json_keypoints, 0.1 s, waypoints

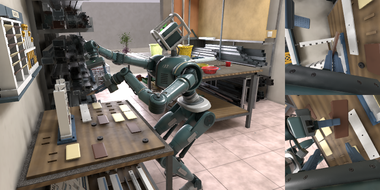R 529 -34 253, -15 32 -94, 92 -30 -25, 74. L 567 41 191, 82 -30 -48, -35 40 -85, 4. Base. Camera 704 1266 532, -31 -90 -30, -94 34 -3
{"right": {"points": [547.2, -72.2, 365.3, 485.4, -20.4, 264.8, 572.1, -48.2, 241.1]}, "left": {"points": [467.9, 77.5, 248.9, 562.6, 46.2, 181.1, 571.0, 36.7, 201.5]}, "base": [0.0, 0.0, 0.000]}

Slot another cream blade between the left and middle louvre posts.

{"right": {"points": [498.1, -98.7, 357.0, 439.8, -69.3, 245.8, 531.4, -86.3, 233.1]}, "left": {"points": [518.5, 64.4, 257.5, 614.8, 47.6, 187.2, 624.3, 42.9, 204.2]}, "base": [-0.1, -0.4, 0.000]}
